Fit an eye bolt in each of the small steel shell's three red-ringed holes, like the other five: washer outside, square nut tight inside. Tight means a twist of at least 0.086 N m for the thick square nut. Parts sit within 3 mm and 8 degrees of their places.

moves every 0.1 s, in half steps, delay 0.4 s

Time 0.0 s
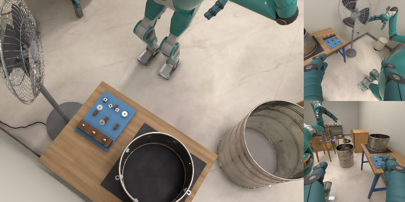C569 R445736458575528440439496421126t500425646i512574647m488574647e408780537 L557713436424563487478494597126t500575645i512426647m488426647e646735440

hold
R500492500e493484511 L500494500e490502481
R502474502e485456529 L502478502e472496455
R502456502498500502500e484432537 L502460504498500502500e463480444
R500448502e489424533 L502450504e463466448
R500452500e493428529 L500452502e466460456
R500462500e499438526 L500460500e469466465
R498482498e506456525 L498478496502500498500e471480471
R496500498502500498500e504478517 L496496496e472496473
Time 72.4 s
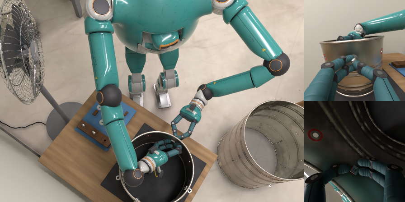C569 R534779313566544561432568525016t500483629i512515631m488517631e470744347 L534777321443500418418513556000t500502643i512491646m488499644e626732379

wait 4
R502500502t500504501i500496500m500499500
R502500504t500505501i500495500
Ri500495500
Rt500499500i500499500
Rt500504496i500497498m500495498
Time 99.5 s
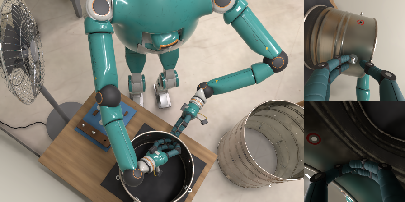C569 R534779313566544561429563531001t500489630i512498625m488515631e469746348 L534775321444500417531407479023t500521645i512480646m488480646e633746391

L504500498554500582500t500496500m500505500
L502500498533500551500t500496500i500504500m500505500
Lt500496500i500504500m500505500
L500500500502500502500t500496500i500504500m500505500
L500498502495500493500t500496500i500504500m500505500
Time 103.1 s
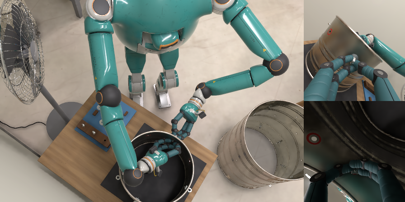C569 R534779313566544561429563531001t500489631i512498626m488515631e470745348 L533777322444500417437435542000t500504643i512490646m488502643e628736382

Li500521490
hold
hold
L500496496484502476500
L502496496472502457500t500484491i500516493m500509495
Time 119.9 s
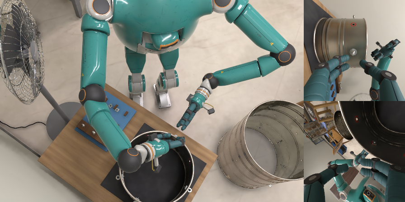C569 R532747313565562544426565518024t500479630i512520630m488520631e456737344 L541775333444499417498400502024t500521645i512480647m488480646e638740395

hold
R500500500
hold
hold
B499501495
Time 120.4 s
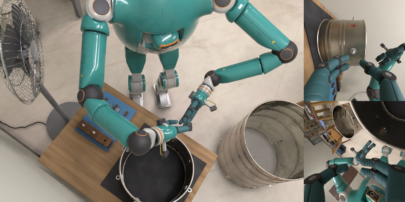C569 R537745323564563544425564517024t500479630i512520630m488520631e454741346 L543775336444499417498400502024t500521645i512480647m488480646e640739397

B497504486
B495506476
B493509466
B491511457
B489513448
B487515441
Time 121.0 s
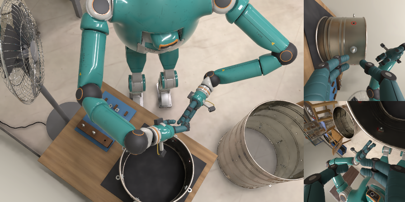C569 R534745323565563542426564520024t500479630i512520630m488520631e451741349 L539775336440499420499400502024t500521645i512480647m488480646e639740394

B486517435
B486519429
B485520426
B484521422
B484521420
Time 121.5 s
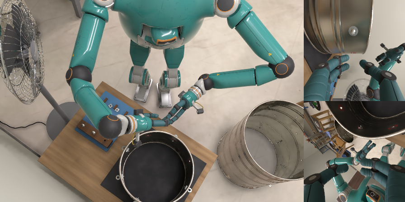C569 R514745329573563527431564535024t500479630i512520630m488520631e439741371 L523775340426499433499400502024t500521645i512480647m488480646e632740377

B484521419
B484521419
B485521422
B485520425
B486518429
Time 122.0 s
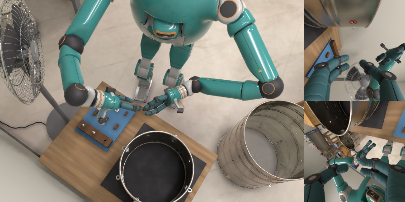C569 R492745341577563507443564552024t500479630i512520630m488520631e431741398 L503775350411499455500400503024t500521645i512480647m488480646e620740359

B487517435
L500500500500500498500 B488515441
B489513449
L500500500 B491511457
B493509467
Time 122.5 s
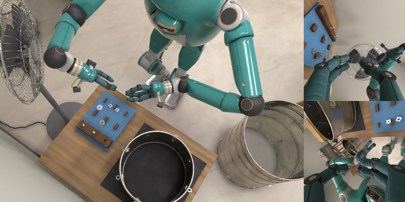C569 R473745361576563485460564566024t500479630i512520630m488520631e430741433 L486775366402499482500400503024t500521645i512480647m488480646e600740341

B495506476
B497503485
hold
hold
hold
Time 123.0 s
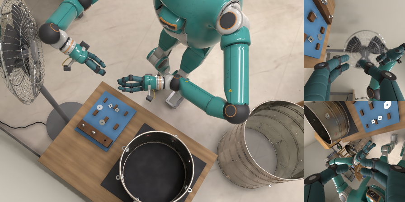C569 R464745374573563473471564571024t500479630i512520630m488520631e434741455 L478775377400500498500400503024t500521645i512480647m488480646e585739334

hold
hold
hold
R502506500t500496500i500504501m500504500 L497502492497504494500t500499500i500501500
R506512501 L492504481491510487500t500496499i500504499m500503499
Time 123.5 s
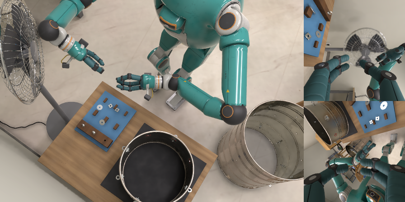C569 R463745376572563472472564572024t500479630i512520630m488520631e435741458 L477775379400500500500400503024t500521645i512480647m488480646e583739333

R508516501 L487504471484516482500t500499500i500502500m500501500
R510518501500500502500i500502500 L483506464480520476500t500496499i500504499m500504499
R512524501 L482508456477522470500t500501501i500499500m500499501
R512526501502500502500 L479510452475524465500
R514530501 L477508451473526465500
R518534502 L479508452473528465500
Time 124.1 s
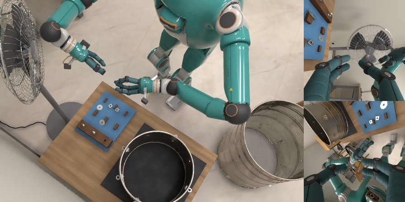C569 R465748376572564472472564572032t500475630i512524631m488524631e435744458 L474776374401513510489402514019t500519645i512482646m488482646e584729331

R520540502502500502500 L479508452473528465500
R520540502 L476508453473526463500
R520540502500500502500 L476510453473526463500
R520542502500500502500 L476510453473526465500
R520542502502500504500 L476510455473526465500
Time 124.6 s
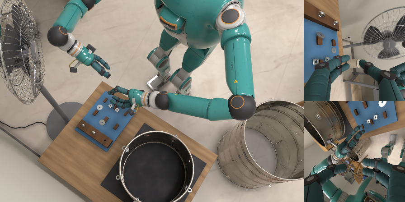C569 R469756376571565473471563572032t500475630i512524631m488524631e436748460 L469780363413543525469414540021t500520646i512481646m488481647e582716330

R522542502 L476508455471526465500
R520542502 L476510455471528465500
R520540502500500502500 L476512455473526463500
R520536502502500502500 L474512457473526463500
R516534502502500502500 L474510457471528465500
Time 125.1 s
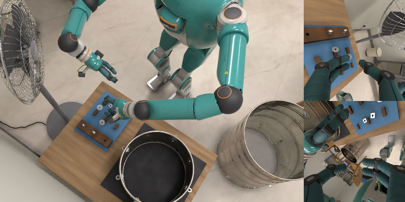C569 R474767377569567473469561573032t500475630i512524631m488524631e439754462 L464783350439574528459440568021t500520646i512481646m488481647e568706332

R514530501 L476512457471526465500
R514526501500500502500 L478512458471526467500
R512524501 L478510462475524469500
R510520501 L481508468478520474500
R506514501500502502500 L486508477482514480500
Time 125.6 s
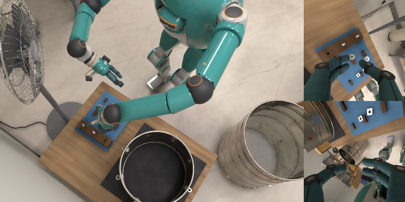C569 R480778377568568474468560573032t500475630i512524631m488524631e442761464 L457787337476596516467477591021t500520646i512481646m488481647e540706342

R504510500 L492506483487510487500
R504506500 L495504491493506493500
L498502496496502496500
hold
hold
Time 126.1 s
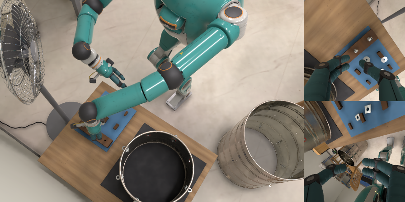C569 R482782377567569473468560573032t500475630i512524631m488524631e443763465 L453789329498600502480498598021t500520646i512481646m488481647e523713355

hold
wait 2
L496518504493500505500
L491536509489502509500
L491546511489502509500
L493546509491502507500
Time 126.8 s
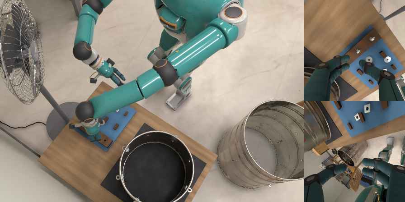C569 R482783377567569473468560573032t500475630i512524631m488524631e443764465 L453790328501600499482501598021t500520646i512481646m488481647e519717359

L495538506
L498526502
L500514500
hold
R500502500 Lt500501500
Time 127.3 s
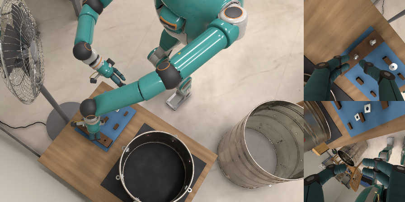C569 R482783378567569473468560573032t500475630i512524631m488524631e443764465 L451800330494599491483508598021t500520646i512481646m488481647e522717356

Lt500496500i500504500m500504500
Lm500505500
Lt500496500i500504500m500505500
L500504498498500500500t500495500i500504500m500506500
Lt500495500i500504500m500505500
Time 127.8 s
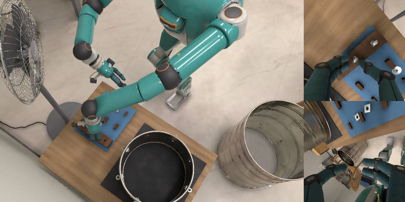C569 R482783378567569473468560573032t500475630i512524631m488524631e443764465 L451802330494599492483507598021t500519645i512481646m488481647e522718357

L502504496t500495500i500504500m500506500
Lt500495500i500505500m500506500
Lt500495500i500505500m500506500
Lt500495500i500505500
Lt500495500i500505500
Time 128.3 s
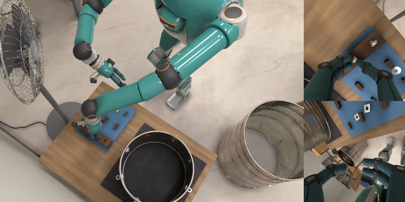C569 R482783378567569473468560573032t500475630i512524631m488524631e443764465 L451802331494599491483507598010t500514645i512487646m488488647e522718357

Lt500498499i500502499m500502499
Lt500494497i500506497m500505497
L500504498t500490494i500509495m500509495
Li500509495
Lt500490495i500510496m500508497
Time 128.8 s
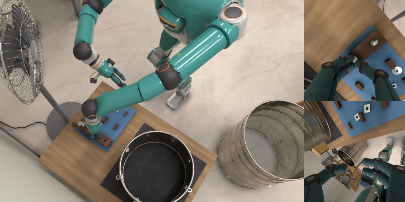C569 R482783378567569473468560573032t500475630i512524631m488524631e443764465 L451802330494599491483508598000t500508646i512491647m488495647e522718356

Li500509497
hold
Lm500506497
hold
hold
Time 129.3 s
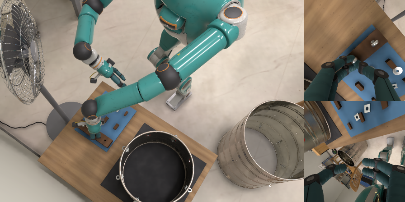C569 R482783378567569473468560573032t500475630i512524631m488524631e443764465 L451802330494599491483508598000t500506644i512493646m488499645e522718357

L500494500
L500486500
L500476500i500509496
R498500500 L500472500
R494502497502500502500 L500466500
R490506495503500506500 L502460500502500500500
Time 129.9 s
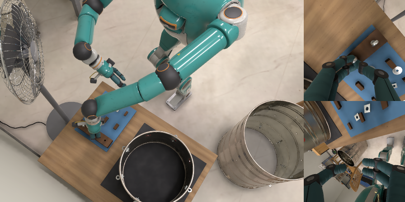C569 R482783378567569473468560573032t500475630i512524631m488524631e443764465 L451801330494599491483508598000t500506644i512493646m488499645e522717356

R489508493505500511500 L514452505511498509500
R485510490507500513500 L529448513520496518500
R481510488507500515500 L540448520530494527500e597446433
R479514486506500517500 L548454525537492534500e613460433
R473516485508500521500 L552456527541492534500
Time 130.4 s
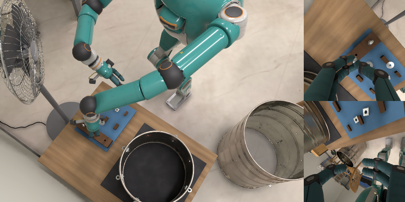C569 R480784377564572475465557575032t500475630i512524631m488524631e443762464 L452791331492599494482505598000t500506644i512493646m488499645e526710352

R472518483510500523500 L552454527541492534500
R470518481512502525500 L552456527541492536500
R468520481512502525500 L552458527541492536500
R468522481510500525500 L552458527541492536500
R468522481510500525500 L552458527539492536500
